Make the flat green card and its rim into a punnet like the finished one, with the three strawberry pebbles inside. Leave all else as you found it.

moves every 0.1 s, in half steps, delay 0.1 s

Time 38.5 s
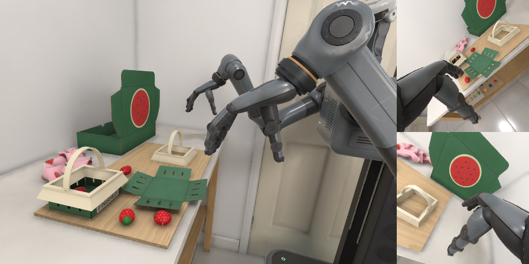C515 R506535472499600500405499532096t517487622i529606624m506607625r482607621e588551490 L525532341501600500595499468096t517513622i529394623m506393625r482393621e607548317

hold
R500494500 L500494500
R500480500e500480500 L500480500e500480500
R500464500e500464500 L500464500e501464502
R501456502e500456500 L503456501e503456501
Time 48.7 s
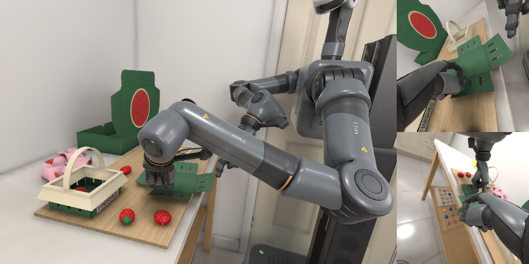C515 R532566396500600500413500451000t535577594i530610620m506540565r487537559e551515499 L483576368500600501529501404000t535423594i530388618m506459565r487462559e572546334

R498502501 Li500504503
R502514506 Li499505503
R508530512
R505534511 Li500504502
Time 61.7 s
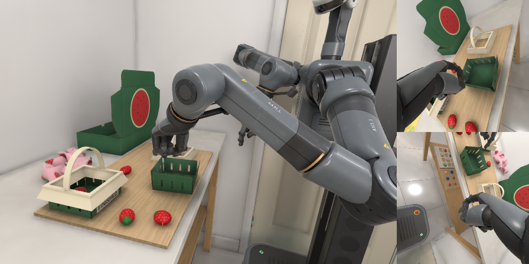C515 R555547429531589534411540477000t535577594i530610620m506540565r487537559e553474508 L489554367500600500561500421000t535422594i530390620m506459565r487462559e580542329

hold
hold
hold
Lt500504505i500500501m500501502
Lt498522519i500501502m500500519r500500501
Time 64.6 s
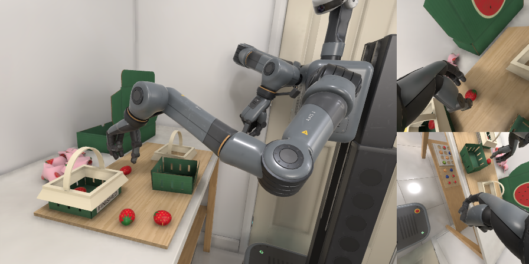C515 R556547429532589534411540478000t535577594i530610620m506540565r487537559e553474507 L450564399500600500588500452046t517484623i526421624m506422624r487460567e546541346

hold
L502512499
L501526497
L501534497
L502534499t500497500i500503500m500503500
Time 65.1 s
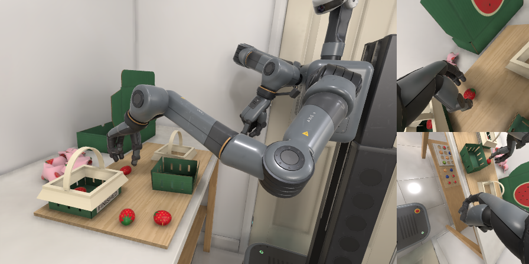C515 R556547429532589534411540478000t535577594i530610620m506540565r487537559e553474507 L450566398500600500588500452047t517485623i526421624m506421625r487460567e547542346

L501528502t500491500i499508500m500509500
L500520500t500488500i499511500m500512500
Lt500489500i499511500m500512500
L500504500t500499500i500501500m500501499r500500499
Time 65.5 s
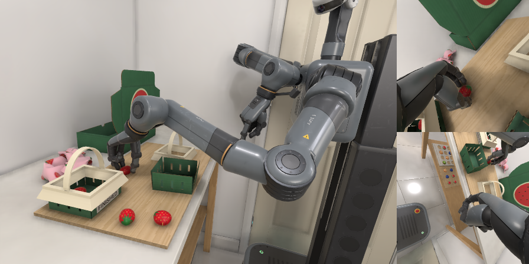C515 R556547429532589534411540478000t535577594i530610620m506540565r487537559e553474507 L450573398500600500588500452033t517478624i526428625m506429625r487460567e548544346

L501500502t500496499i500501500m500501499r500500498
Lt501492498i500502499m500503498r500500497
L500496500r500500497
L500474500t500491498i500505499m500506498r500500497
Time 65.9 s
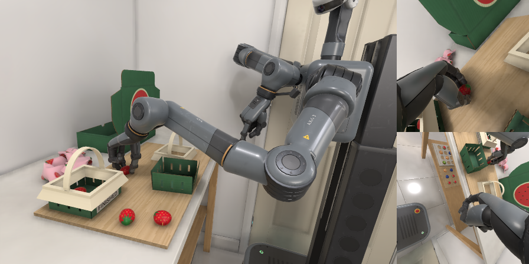C515 R556547429532589534411540478000t535577594i530610620m506540565r487537559e553474507 L450574398500600500588500452026t517474623i525431625m506432624r487460565e549544346

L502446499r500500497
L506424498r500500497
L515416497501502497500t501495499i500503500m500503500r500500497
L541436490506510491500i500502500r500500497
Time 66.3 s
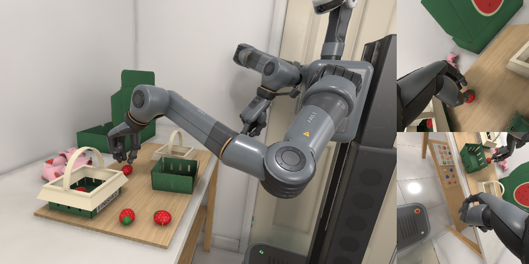C515 R556547429532588534411540478000t535577594i530610620m506540565r487537559e553474507 L451564398500600500588500452013t517466622i525436624m506437622r487460561e547541345

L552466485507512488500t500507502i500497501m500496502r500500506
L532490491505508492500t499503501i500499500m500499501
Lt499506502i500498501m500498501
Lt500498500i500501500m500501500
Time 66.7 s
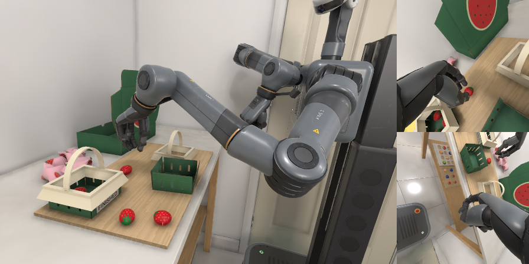C515 R556547429532589534411540478000t535577594i530610620m506540565r487537559e553474507 L458554396505600503585497447015t518467622i525436624m506436624r487460563e549539341

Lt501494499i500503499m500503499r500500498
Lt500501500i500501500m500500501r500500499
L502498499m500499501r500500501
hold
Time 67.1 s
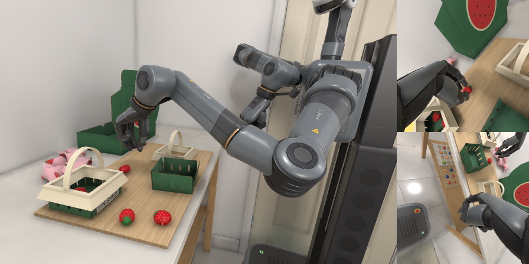C515 R556547429532589534411540478000t535577594i530610620m506540565r487537559e553474507 L459555396506600504584497446012t518466622i525437624m506438624r487460565e549539341

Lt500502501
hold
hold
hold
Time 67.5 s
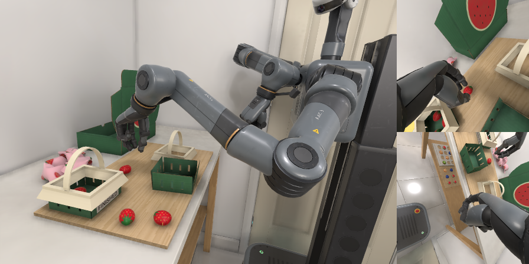C515 R556547429532589534411540478000t535577594i530610620m506540565r487537559e553474507 L459554396506600504584497446018t517470624i525436625m506436625r487460567e549539341

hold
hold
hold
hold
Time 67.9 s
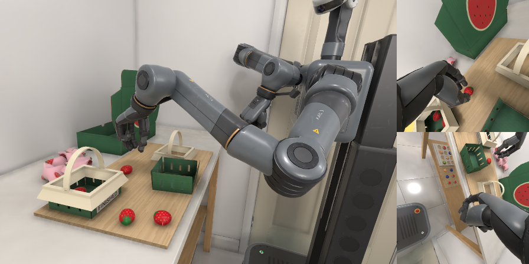C515 R556547429532589534411540478000t535577594i530610620m506540565r487537559e553474507 L459554396506600504584497446018t517470624i525436625m506436625r487460567e549539341

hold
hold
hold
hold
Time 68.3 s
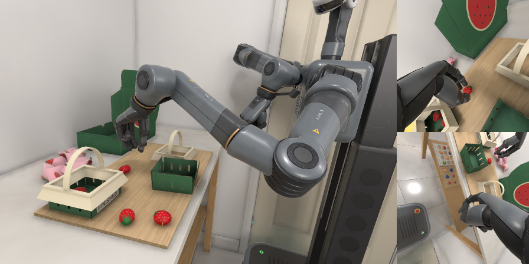C515 R556547429532589534411540478000t535577594i530610620m506540565r487537559e553474507 L459554396506600504584497446018t517470624i525436625m506436625r487460567e549539341

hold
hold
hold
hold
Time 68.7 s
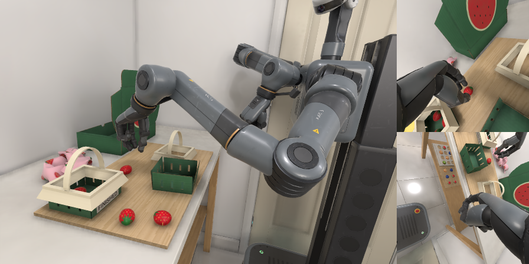C515 R556547429532589534411540478000t535577594i530610620m506540565r487537559e553474507 L459554396506600504584497446018t517470624i525436625m506436625r487460567e549539341

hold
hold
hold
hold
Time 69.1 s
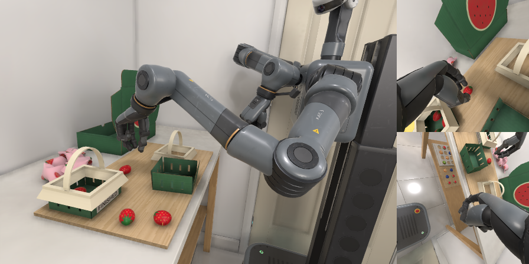C515 R556547429532589534411540478000t535577594i530610620m506540565r487537559e553474507 L459554396506600504584497446018t517470624i525436625m506436625r487460567e549539341

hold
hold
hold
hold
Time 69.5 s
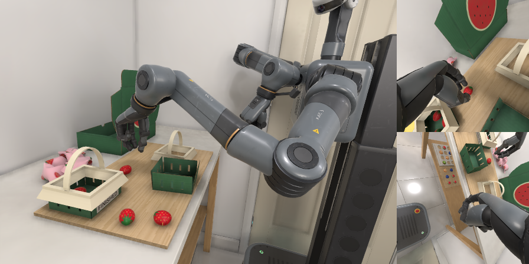C515 R556547429532589534411540478000t535577594i530610620m506540565r487537559e553474507 L459554396506600504584497446018t517470624i525436625m506436625r487460567e549539341

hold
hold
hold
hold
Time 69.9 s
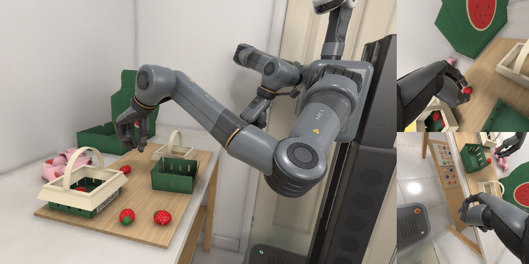C515 R556547429532589534411540478000t535577594i530610620m506540565r487537559e553474507 L459554396506600504584497446018t517470624i525436625m506436625r487460567e549539341

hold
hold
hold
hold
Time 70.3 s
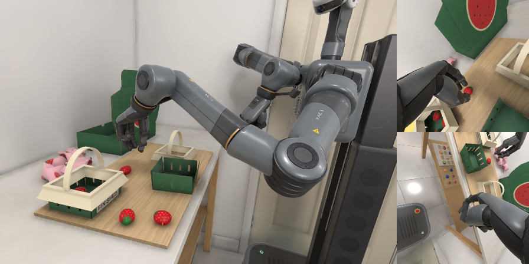C515 R556547429532589534411540478000t535577594i530610620m506540565r487537559e553474507 L459554396506600504584497446018t517470624i525436625m506436625r487460567e549539341

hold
L477516505496506505500
L456532509494510509500t500502500i500497500m500497500
L458544508495508508500t500508500i501492500m500492500
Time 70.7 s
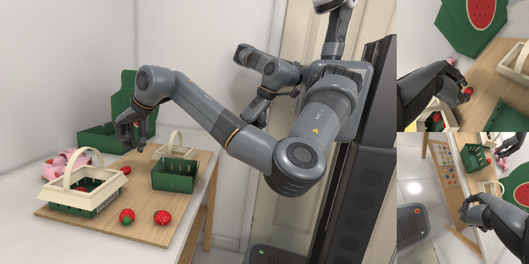C515 R556547429532589534411540478000t535577594i530610620m506540565r487537559e553474507 L457556396505600503583498445018t517470624i525436625m506436625r487460567e548539342

L471546507497506507500t500513500i501487500m500487500
L486532504t500513500i501488500m500488500
L496512500t500508500
L500502500
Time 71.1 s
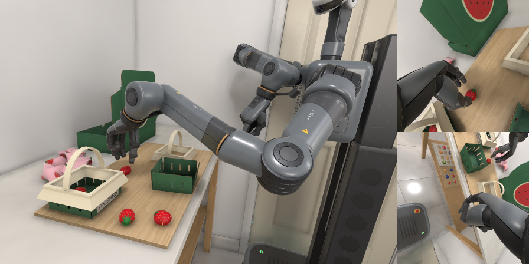C515 R556547429532588534411540478000t535577594i530610620m506540565r487537559e553474507 L450565398501600500580500441041t517482624i526424625m506424625r487460567e545540345

hold
hold
hold
L502512499
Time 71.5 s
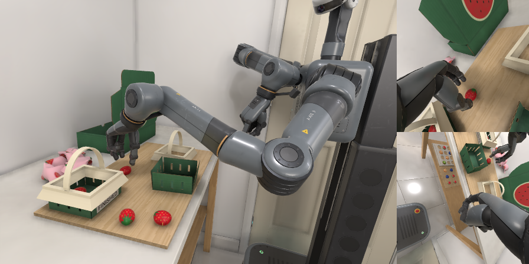C515 R556547429532589534411540478000t535577594i530610620m506540565r487537559e553474507 L450565398500600500581500441048t517485624i526421625m506421625r487460567e546540345

L505524497
L505532497
L502532499t500496500i500503500m500503500
L500528500t500490500i499508500m500509500
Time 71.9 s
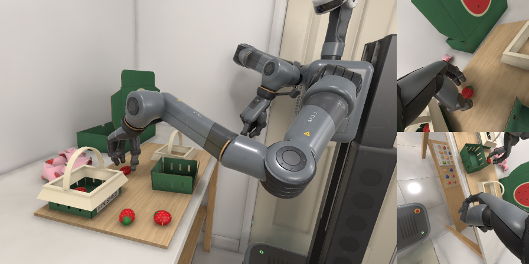C515 R556547429532589534411540478000t535577594i530610620m506540565r487537559e553474507 L450570397500600500580500441047t517485624i526421625m506421625r487460567e547542345

L500520500t500487500i499512500m500512500
L502510499t500489500i499512500m500512500
Lt500497499i500501500m500502499
Lt501495498i500500499m500501498r500500498
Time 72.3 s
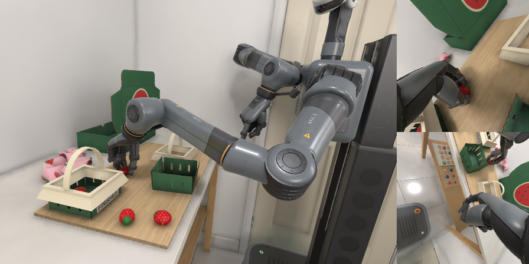C515 R556547429532589534411540478000t535577594i530610620m506540565r487537559e553474507 L450574397500600500581500441026t517475624i525432625m506432625r487460567e548543346

L500502500t501491497i500502499m500502498r500500497
L500496500
L501474502t501492498i500505499m500505499r500500497
L501446502r500500497
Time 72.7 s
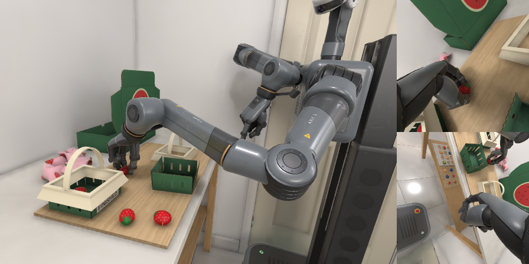C515 R556547429532589534411540478000t535577594i530610620m506540565r487537559e553474507 L451573397500600500581500441026t517473623i526430625m506431624r487460564e548543346

L504424500500502500500i500506499r500500497
L512414497502504499500r500500497
L543434489503510493500
L571460480504518488500r500499497
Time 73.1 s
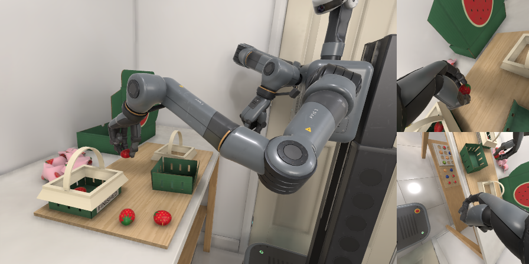C515 R556547429532589534411540478000t535577594i530610620m506540565r487537559e553474507 L453557397501600501579500439025t517473623i525431625m506432624r487460560e546539344

L586484475502522484500
L591496475504522483500
L592502476505522482500i500504499r500499499
L592504476505522482500
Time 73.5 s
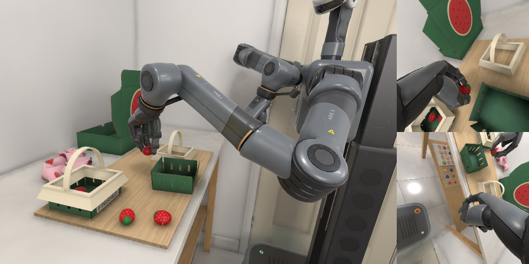C515 R556547429532588534411540478000t535577594i530610620m506540565r487537559e553474508 L472554392511599503569494427025t517473623i525432625m506432624r487459558e554538336

L592504476504522483500
L586506478504522483500
L567512483503518486500
L547516488502512489500
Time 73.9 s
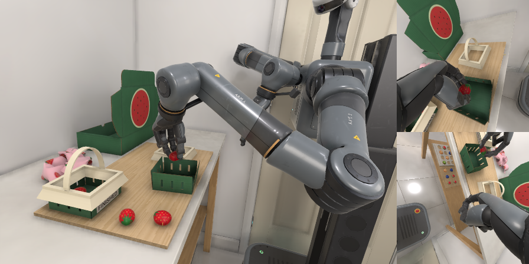C515 R556547429532589534411540478000t535577594i530610620m506540565r487537559e553474508 L491554387523597503555490417025t517473623i525431624m506432624r487458557e565539331

L524514494
L511506498501504497500
L504502500
hold
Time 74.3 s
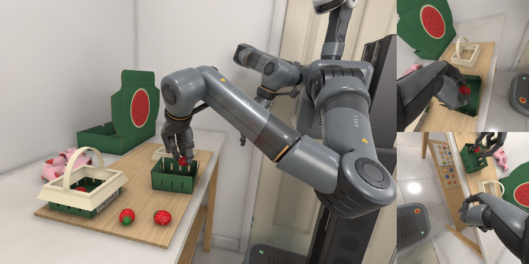C515 R556547429532588534411540478000t535577594i530610620m506540565r487537559e553474507 L496557385526596502551488415025t517473623i525431624m506432624r487458557e569540331

hold
L497522502499498498500
L495544503
L497556502
L500554500
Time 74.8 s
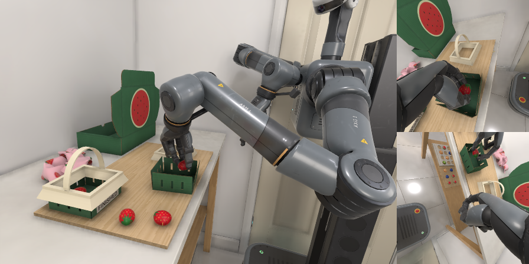C515 R556547429532589534411540478000t535577594i530610620m506540565r487537559e553474507 L495561386527596502551487415025t517473623i525431624m506432624r487458557e570541331

L502546499
L500532500t500493499m500503499
L500518500t500498500i500501500m500501500
L500506500t500501500i500499500m500499500
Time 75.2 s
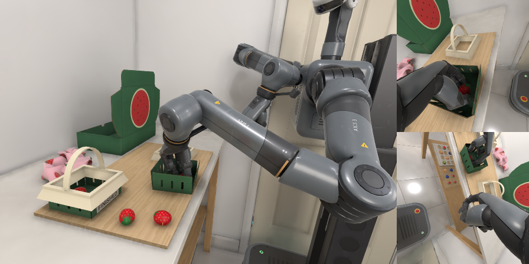C515 R556547429532589534411540478000t535577594i530610620m506540565r487537559e553474507 L495571386527596502551488415025t517474623i525431624m506432624r487458557e572544332

Li500498500
L500500500t500502500i500498500m500498500
Lt500502500i500497500m500497500
Lt500503500
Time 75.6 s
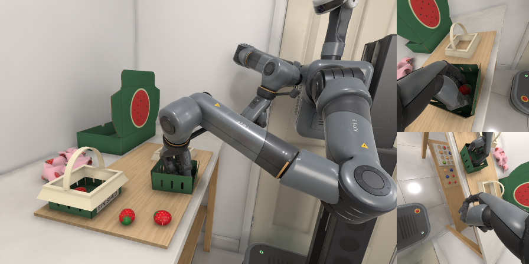C515 R556547429532589534411540478000t535577594i530610620m506540565r487537559e553474507 L495572386527596502551488415029t517475623i526430625m506430624r487458557e573544332

Li500498500m500498500r500501503
L500494500t500502500m500498500r500501505
L500468500t500502500r500502506
L501444497500498500500r500501505
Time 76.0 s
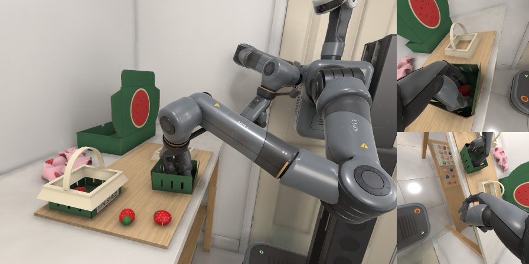C515 R556547429532589534411540478000t535577594i530610620m506540565r487537559e553474507 L495572386527596502551488415034t517478623i526427625m506428624r487458559e573544332

L499432487499488503500r500501504
L498438475496476505500t500504500i500496500m500497500r500500503
L497460466494470506500t500509500i501491500m500491500
L494482461494466506500t500509500
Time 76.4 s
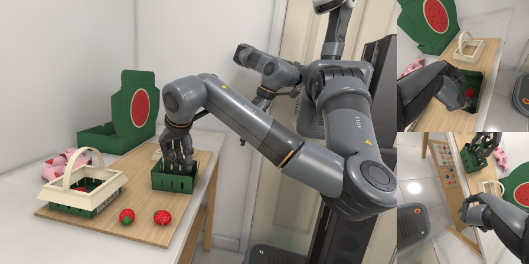C515 R556547429532589534411540478000t535577594i530610620m506540565r487537559e553474507 L495559383525597503559488420037t517480623i526426625m506426625r487460566e572541330

L493496459494464506500
L493500459495464508500
L494500461495466508500i500499500
L494500461494464506500
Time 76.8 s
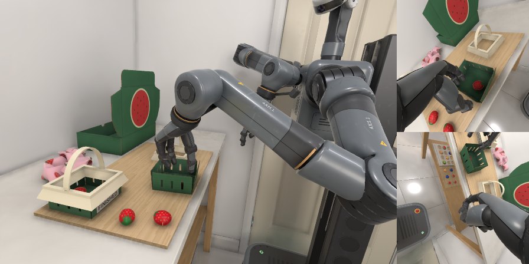C515 R556547429532588534411540478000t535577594i530610620m506540565r487537559e553474507 L493557374519598505579488439054t517488623i527418625m506418625r487460566e579541328

L494500461494464506500
L494500461493466507500
L494502461493466507500
L493504459495464508500
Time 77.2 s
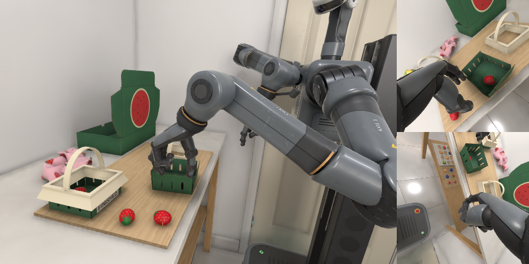C515 R556547429532589534411540478000t535577594i530610620m506540565r487537559e553474507 L491557365512599505592491463055t517489623i527418625m506418625r487460566e585542328

L493508459495464508500
L494510458494464506500
L493514457493466507500
L492522455494466506500
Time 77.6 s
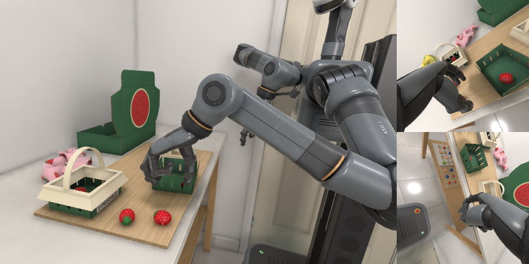C515 R556547429532589534411540478000t535577594i530610620m506540565r487537559e553474507 L489558356506600504599495490055t517489623i527418625m506418625r487460566e590544329

L492528458494470506500
L492528465496476505500
L496520479497486502500
L499508491498494501500
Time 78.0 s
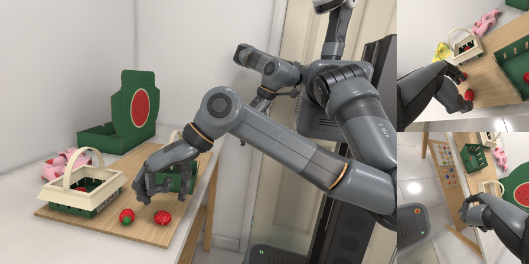C515 R556547429532589534411540478000t535577594i530610620m506540565r487537559e553474507 L488563348501600501599499510055t517489623i527418625m506418625r487460566e594546331

hold
L500500500
hold
hold
L503512501
